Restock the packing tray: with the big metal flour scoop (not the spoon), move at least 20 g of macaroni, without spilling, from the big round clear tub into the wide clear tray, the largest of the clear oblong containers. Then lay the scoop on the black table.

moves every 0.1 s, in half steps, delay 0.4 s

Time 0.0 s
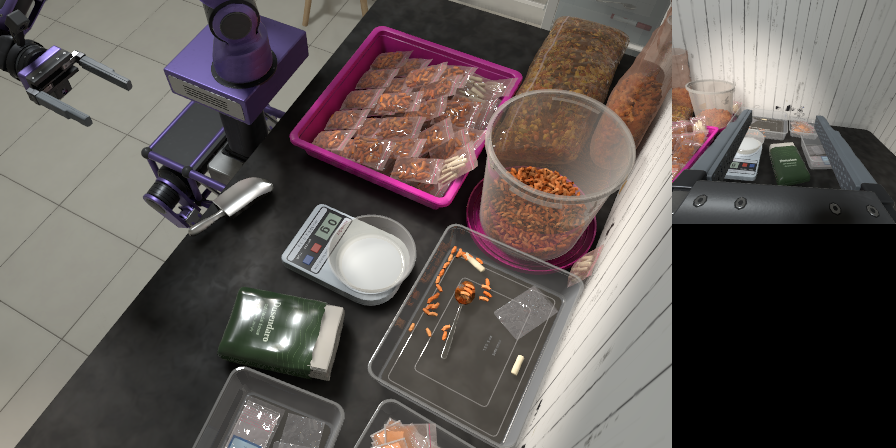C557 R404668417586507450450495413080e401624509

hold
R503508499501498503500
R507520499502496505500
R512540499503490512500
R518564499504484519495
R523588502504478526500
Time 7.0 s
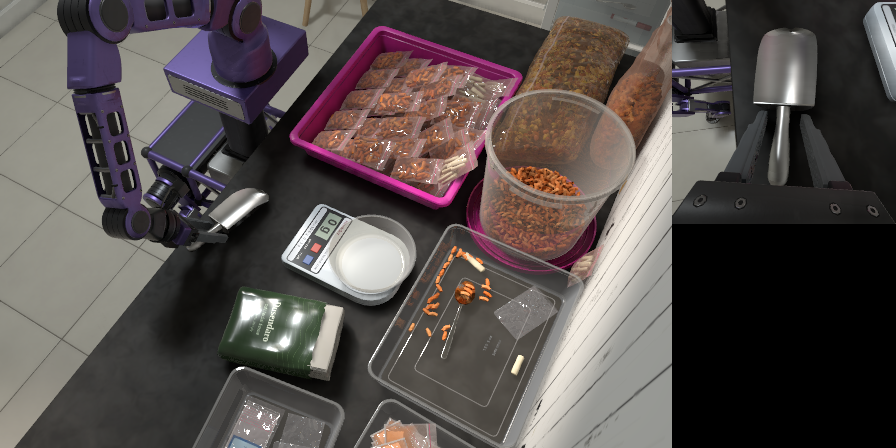C557 R422776425542582540574494433042e393658458

R500500500500500500460
R500500500500500500460
R500500500500500500472
hold
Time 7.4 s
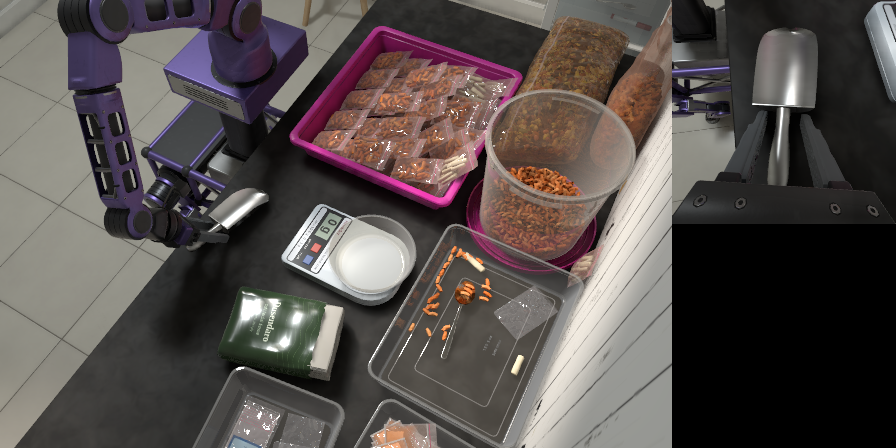C557 R422776425542582540574494433042e393658458

hold
hold
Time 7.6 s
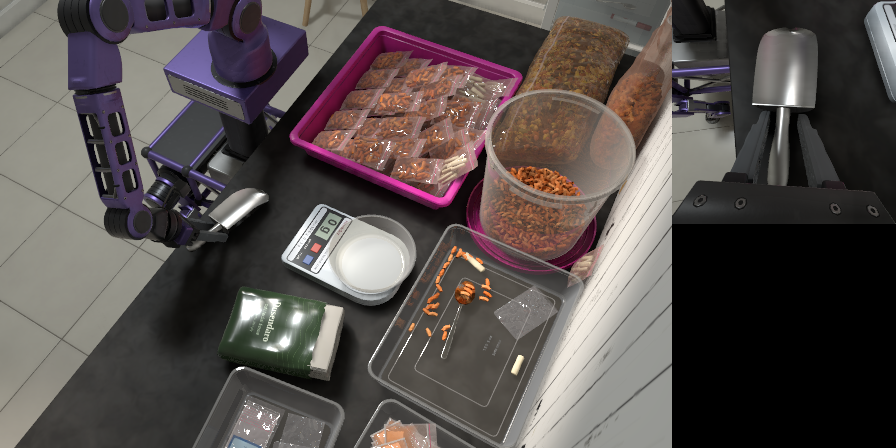C557 R422776425542582540574494433020e393658458

hold
R501492498
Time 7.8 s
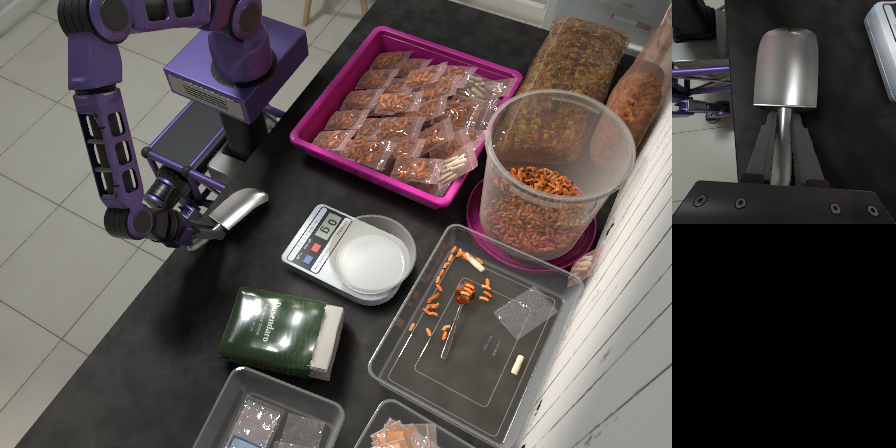C557 R422776425542582540574494433016e393658458

R503482499
R505468498
R506454496
R513438495
R522430495
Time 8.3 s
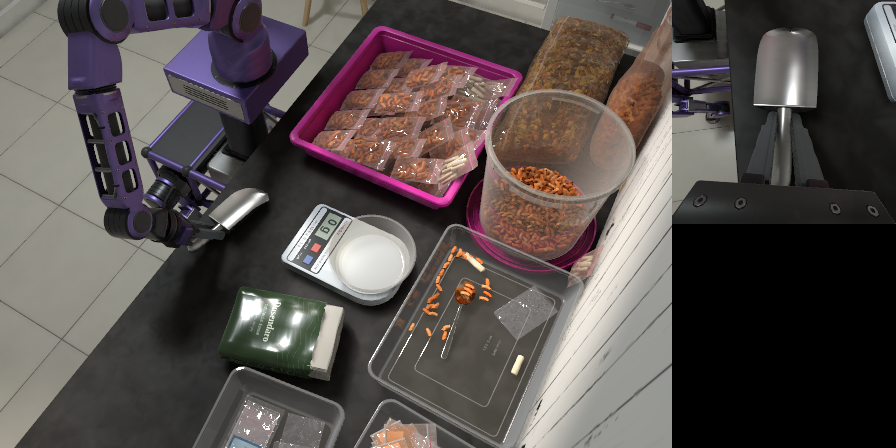C557 R422775425542582540574494433016e393656459

R536428494
R546430494502502501500e525464522
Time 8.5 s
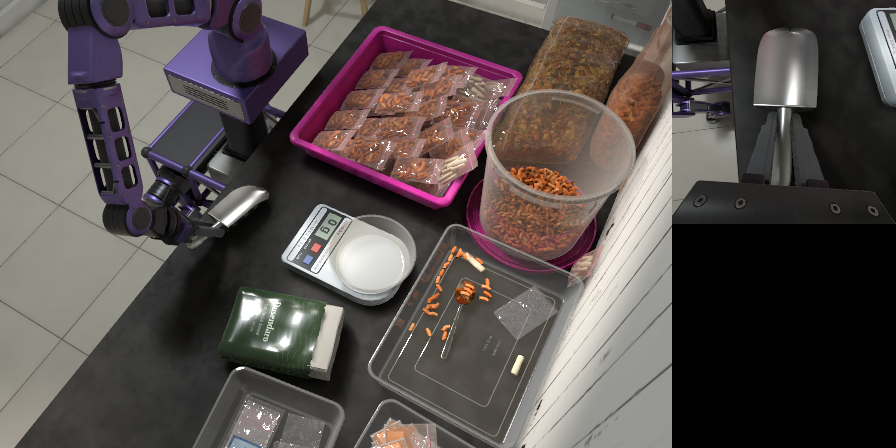C557 R423771425542582539574494433016e395654460

R564434494502504501500
R578438493500506500500
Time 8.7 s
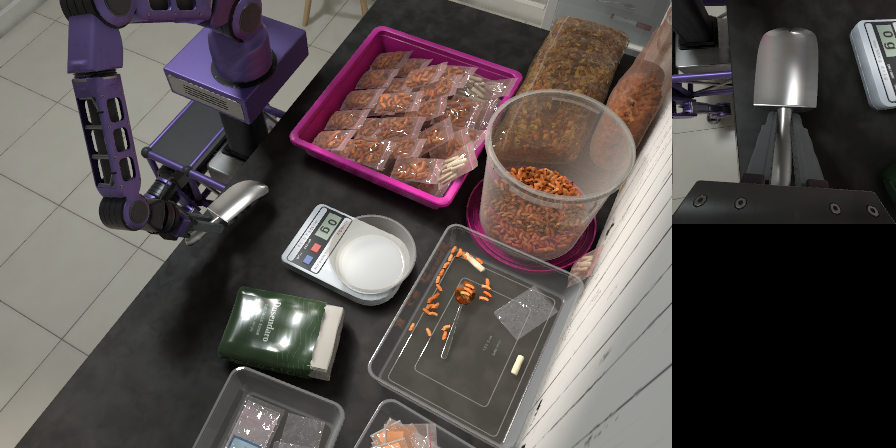C557 R425764424542582539574494433016e397649463

R587442493500506500500
R590446494500506500500
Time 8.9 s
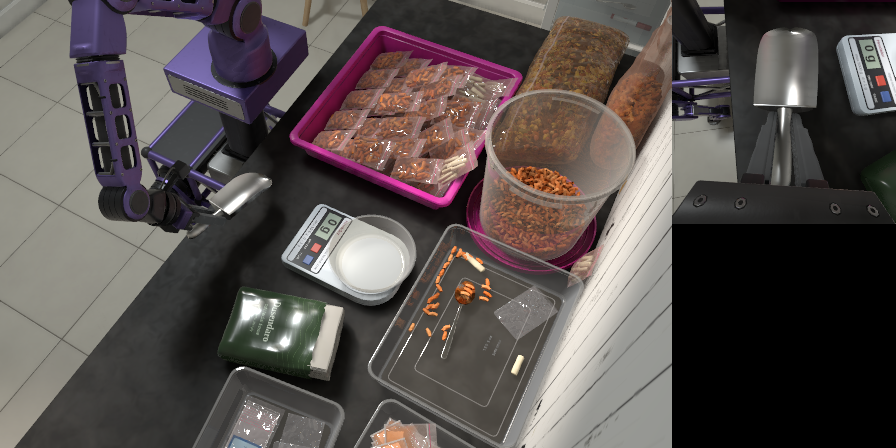C557 R429756423542582539574494433016e400645465

R593446493500506500500
R593444493502506501500e537482510
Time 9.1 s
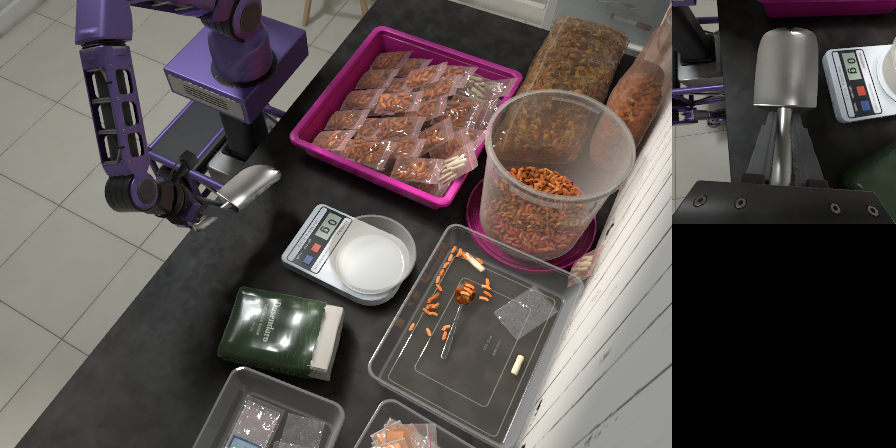C557 R437749422542582539573495431016e405641467

R591446492502506501500e534486508
R591446492500506500500e534486507
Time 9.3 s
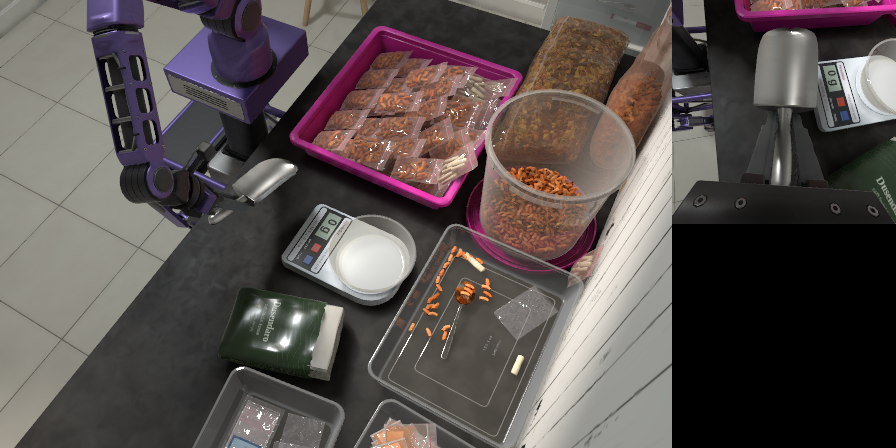C557 R446742422543582538571495430016e410638469

R593446493500506500500e536488507
R593446493500506500500e536492503
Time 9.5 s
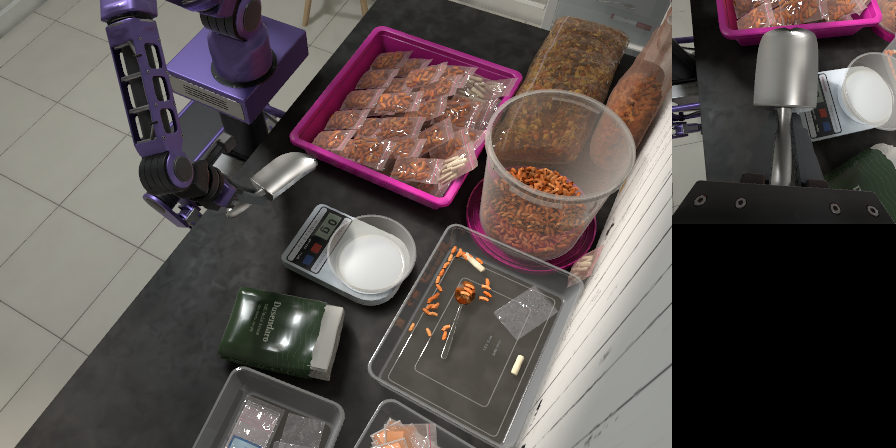C557 R457736421543583537569496428016e414636470

R593446493500506500500e537494501
R591444492500506500500e536496498
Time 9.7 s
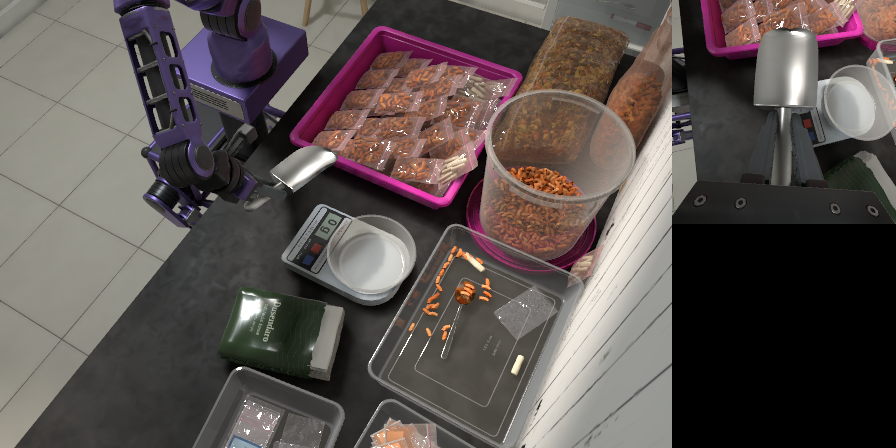C557 R467731420543583536568496427016e418634471

R591446492500506500500e537500497
R593446493500506500500e538504493
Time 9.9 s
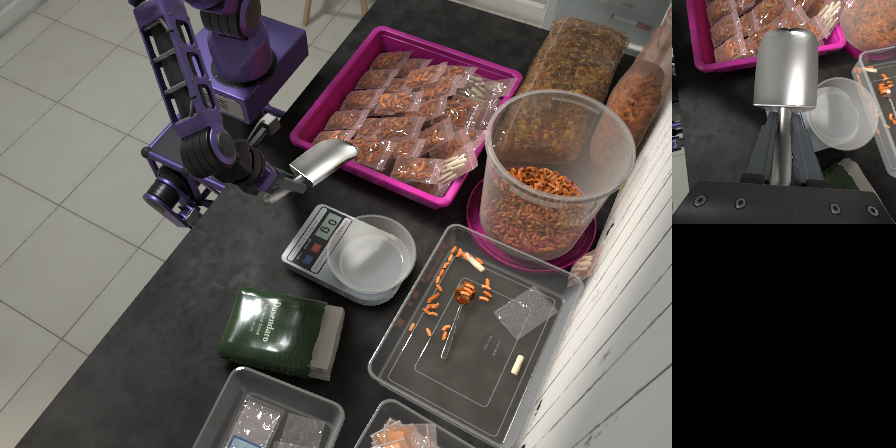C557 R477725419544583535566497425016e422633471

R593446493500506500500e539506491
R592448495499506502500e541508487
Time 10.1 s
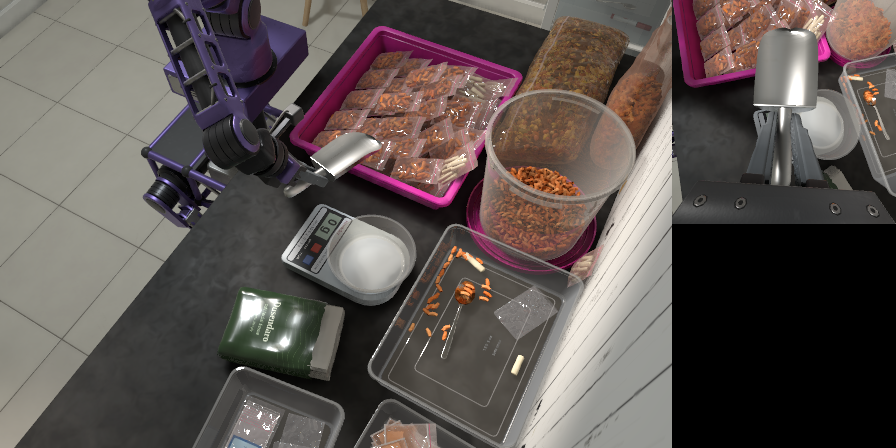C557 R487718418544583534564497424016e426633471

R594452496499506502500
R596460497498506504500
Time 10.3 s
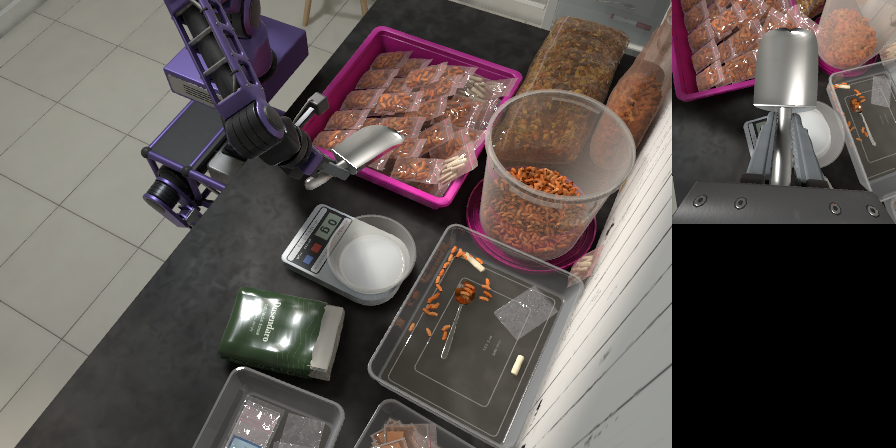C557 R497712418545583533563497422016e431633471

R597466497498506505500
R598474500495506506500
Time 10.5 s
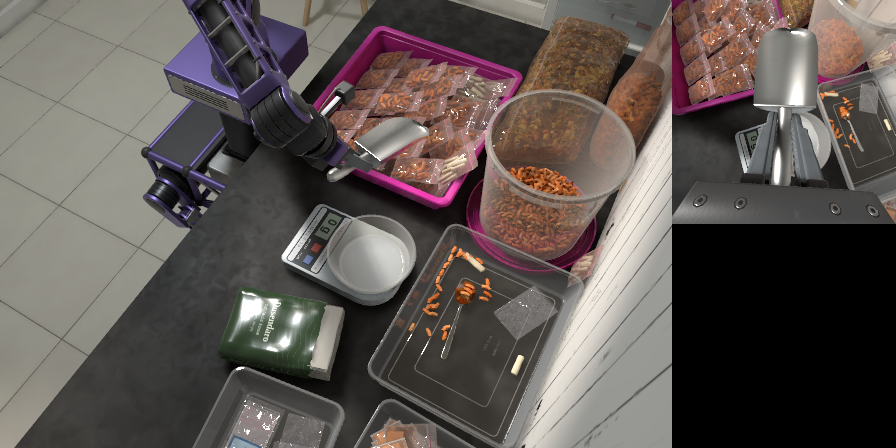C557 R507707417545584532561498421016e435634469

R600482503492504508500
R601486505491504509500
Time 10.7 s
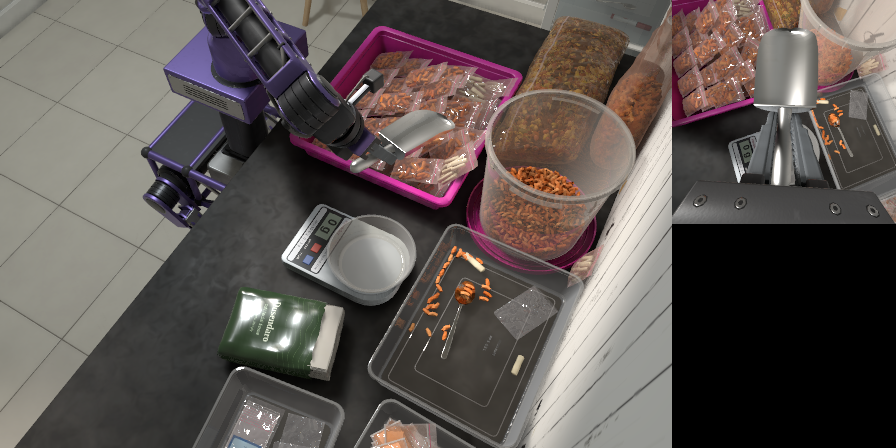C557 R518702416544584530559498419016e441636467

R594492509491504511500
R584496513490504513500
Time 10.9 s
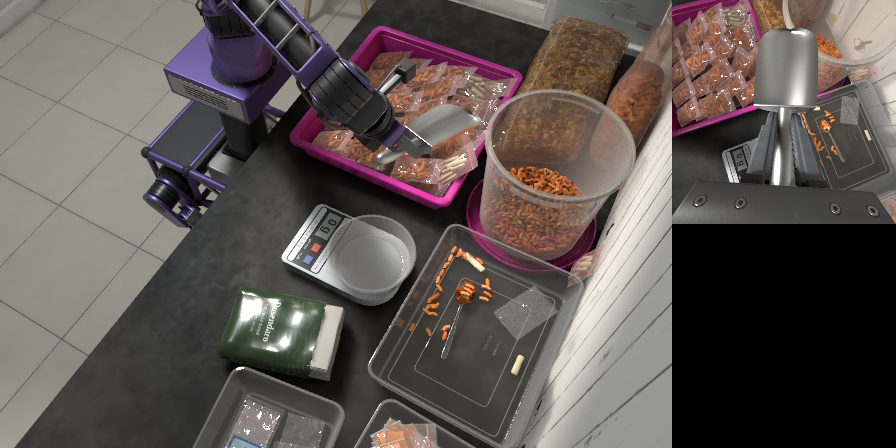C557 R529698416542586529557499418016e448638466

R568498515490502513500
R551500514492500512500
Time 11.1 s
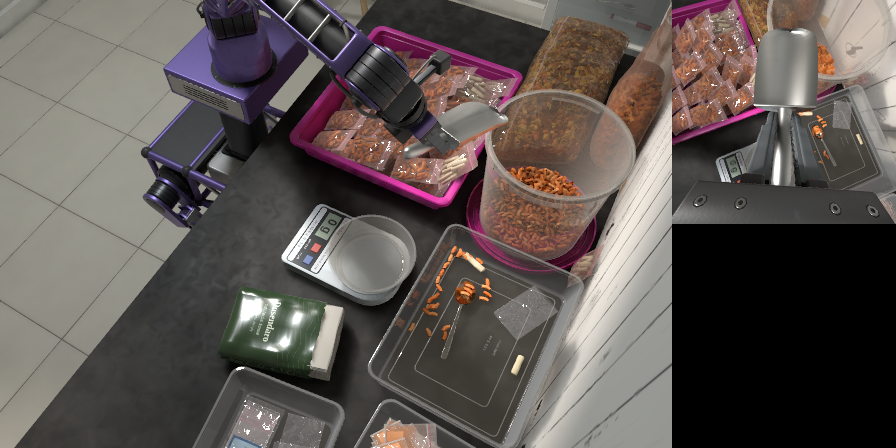C557 R540696416540588526556499417016e457642465

R531502509494500508500
R516502507495500506500
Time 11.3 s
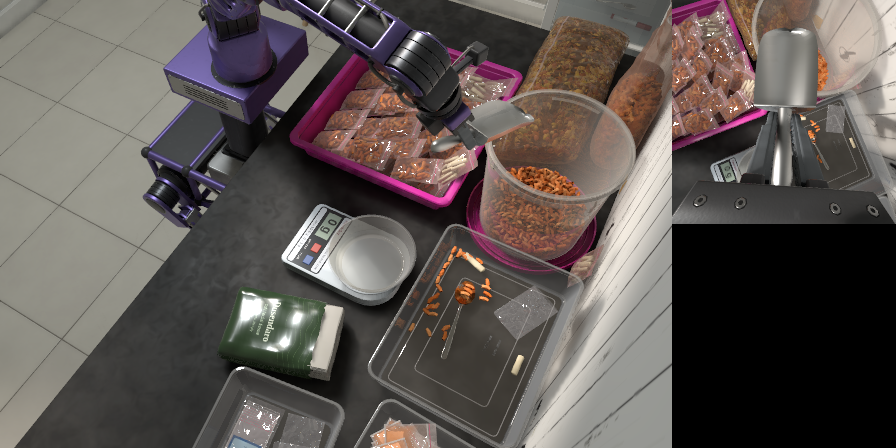C557 R550696418536591522555498417016e466646465

R506500505
hold
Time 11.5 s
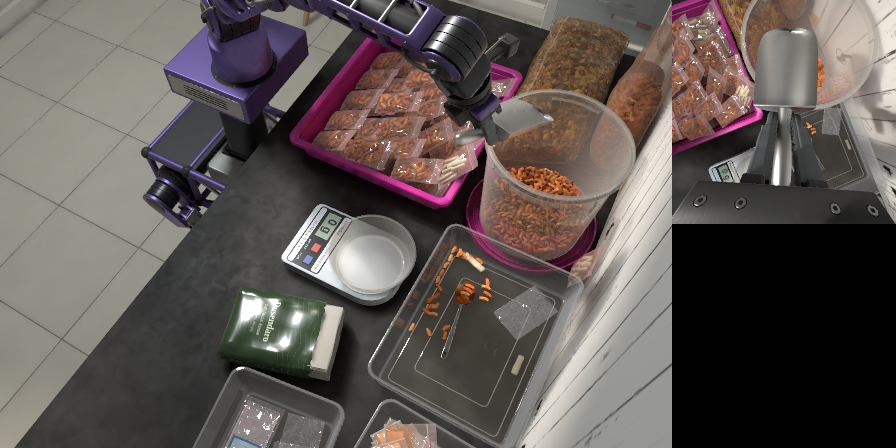C557 R557696419531593518555498416016e474650466

hold
hold
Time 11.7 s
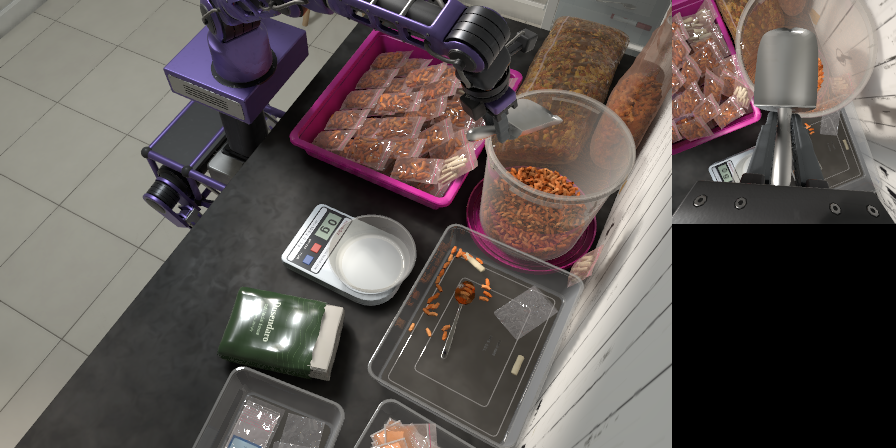C557 R560696420528595516555498416016e477651466

R507512499490494509500
R514528498477486516500
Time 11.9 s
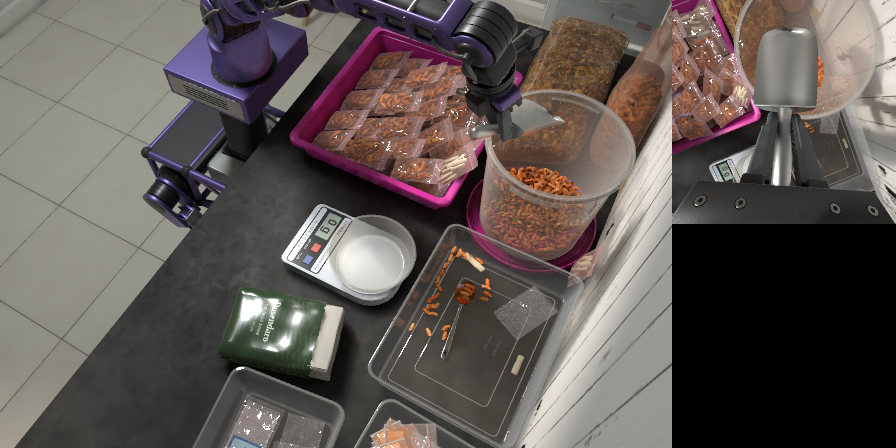C557 R560696421527595515555498416016e477651467

R522542501473482521500
R522544501475482522500
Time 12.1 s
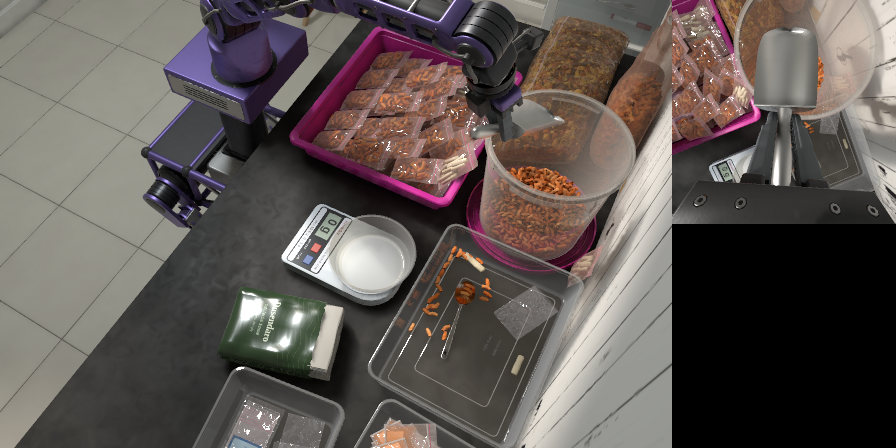C557 R560696421527595516555498416016e477651467

R525546502477482523500
R525546502475482522500
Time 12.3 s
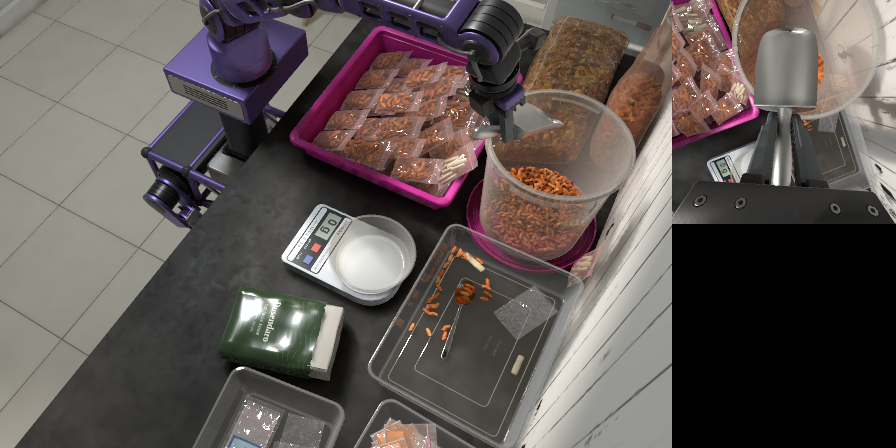C557 R562699420520598509559495420016e481653468

R522542501476482520500
R520538500476482520500
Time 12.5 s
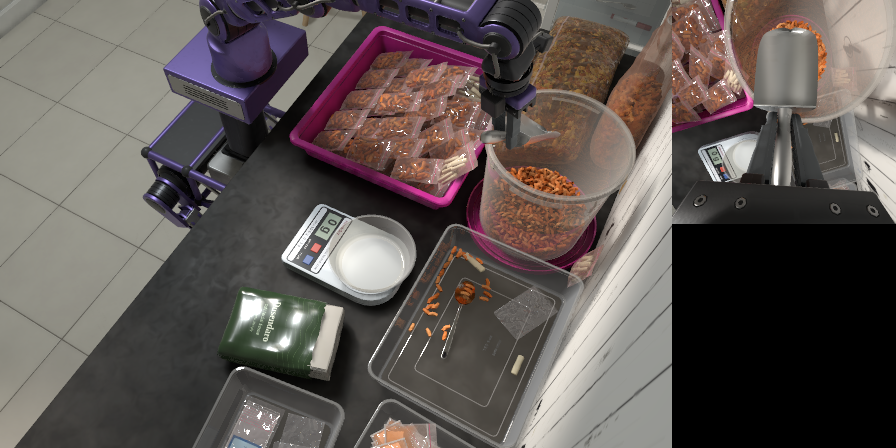C557 R564704420511599501565493425016e487656471

R516536494476482520500
R515536491476482520500
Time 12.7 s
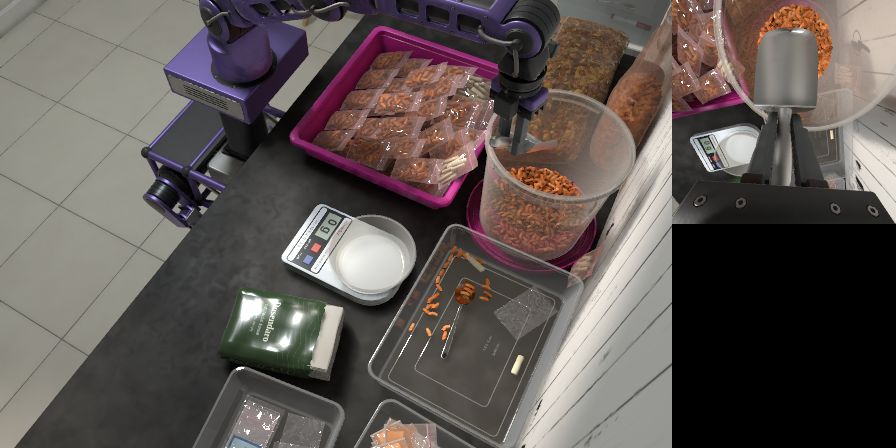C557 R567709421503600492571492430016e492660473

R512536488476482520500
R513538486476484520500
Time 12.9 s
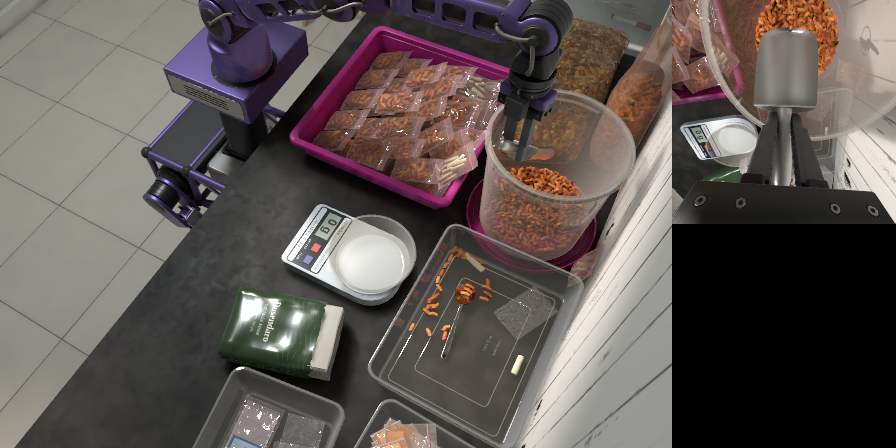C557 R569714421496598483576492436016e497663476

R512540483479486517500
R512546483484488512500
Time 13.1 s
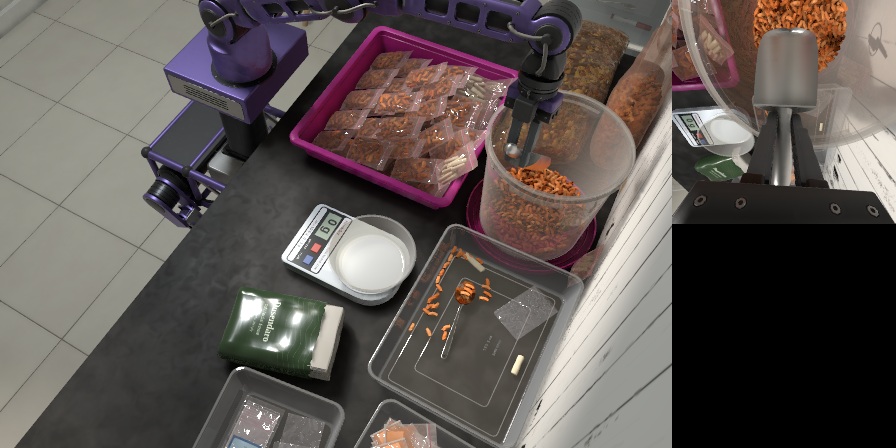C557 R571718420490596473581492442016e500666479

R510550487490490509500
R513552490496492505500
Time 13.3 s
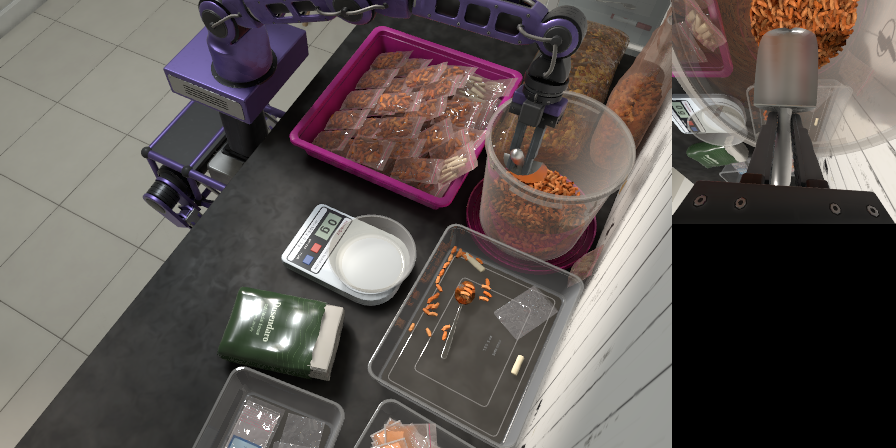C557 R572722418485592464585494448016e504669481

R512552492499494502500
R509548495503496499500
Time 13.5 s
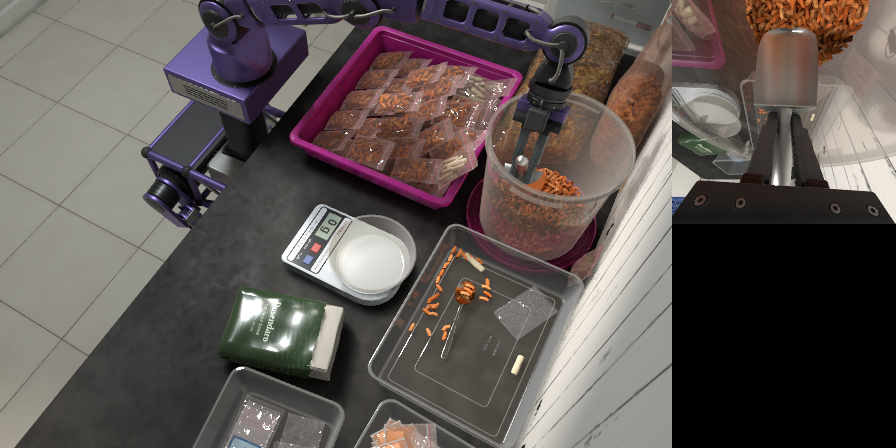C557 R573727416482589457588495452016e506672482

R506536501506498496500
R505530504509502495500
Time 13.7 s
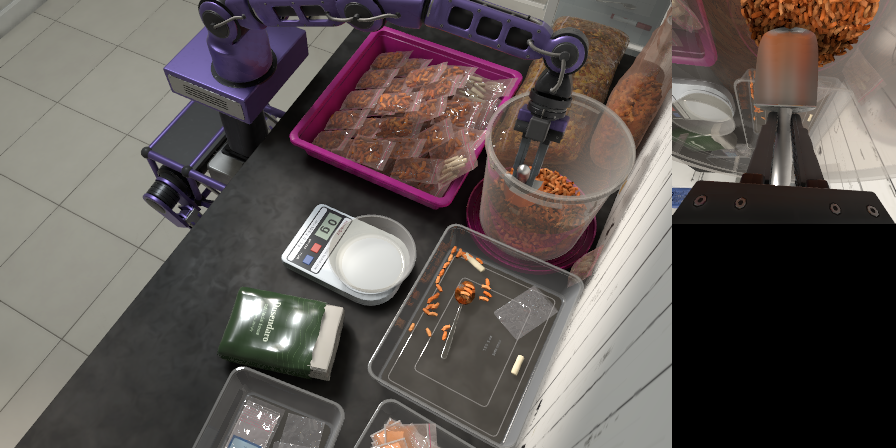C557 R575733415481587455589496455016e508675483

R504524511512504492500
R504520515515506491500
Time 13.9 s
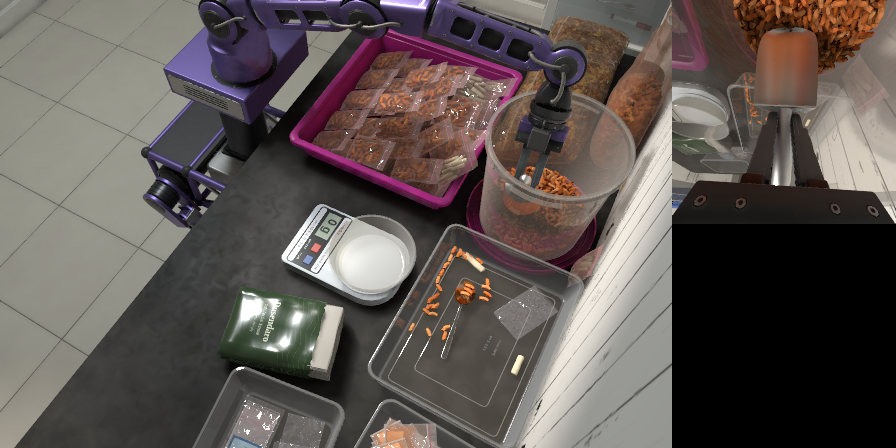C557 R576738415482588455590496457016e508678482

R503518519518510488500
R504522519522512486500
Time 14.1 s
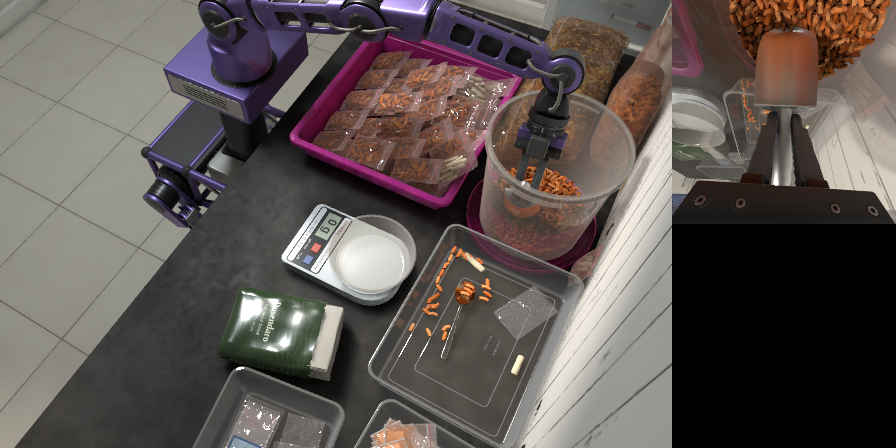C557 R576741415484589458590496456016e508679481

R506522520524514485500
R508522521524514486500
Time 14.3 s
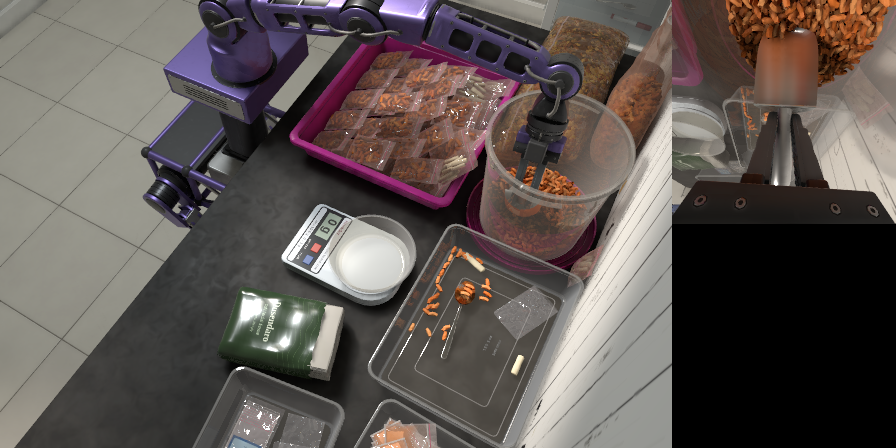C557 R576743416486592463589495454016e507679480

R508522521524514486500
R506522520524516486500
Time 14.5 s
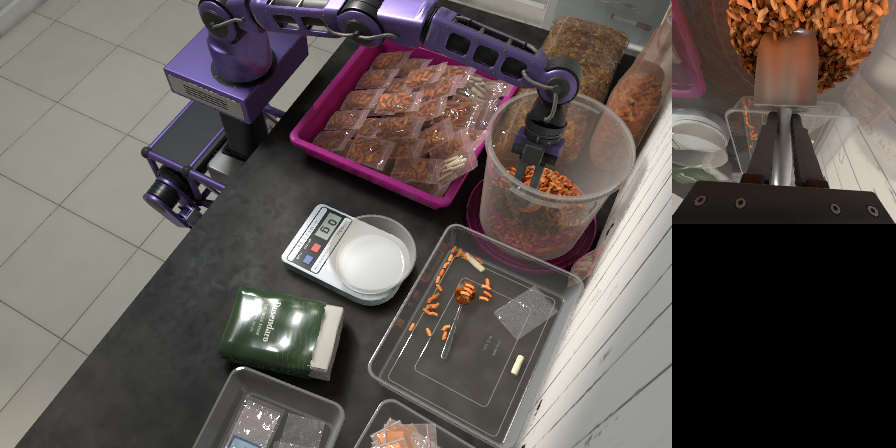C557 R577746418489595471586495450016e506679478

R507522518524516486500e482510472
R508522517522516486500
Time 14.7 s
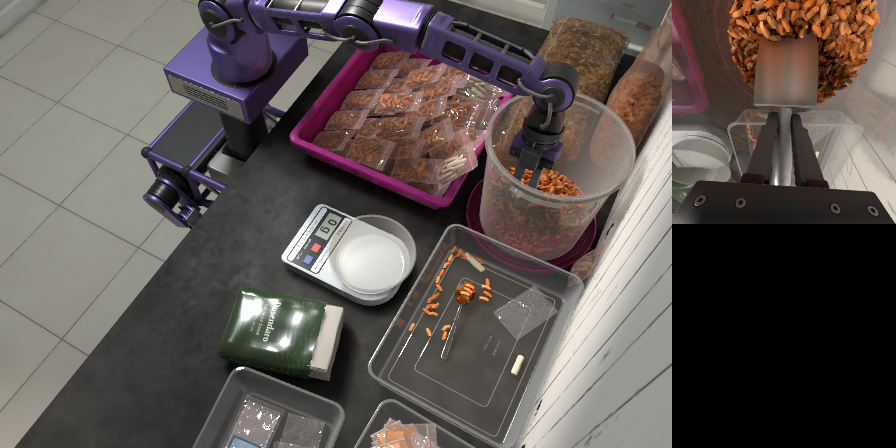C557 R577748420492598480583495444016e505680476

R509522515521516487500
R509522515521516487500
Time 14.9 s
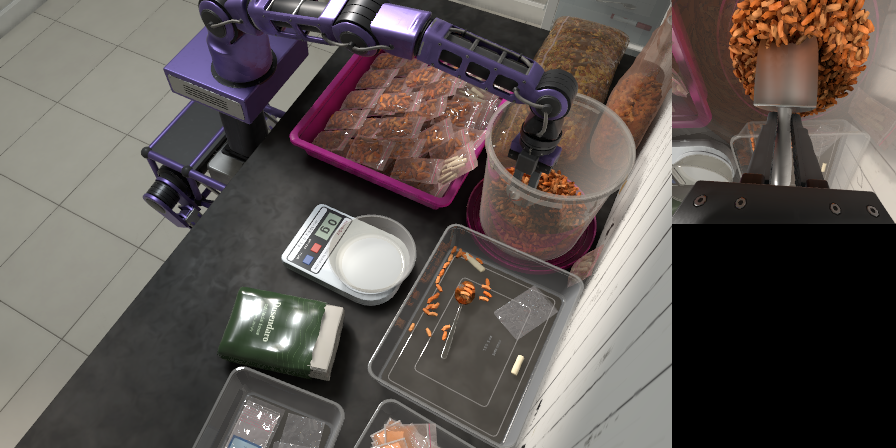C557 R578750423496599489579496439016e504681473

R506520511520516489500
R507514510517516492500
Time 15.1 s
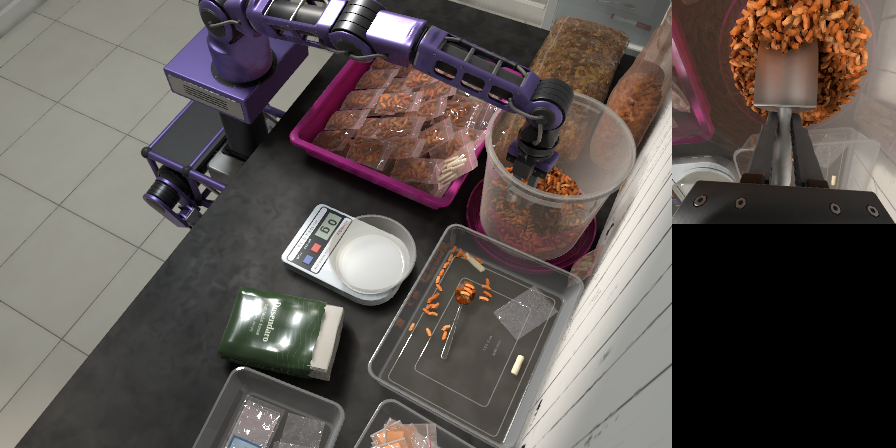C557 R579753424501600497575497434016e502682470

R508510508514516493500
R508502508512514492500
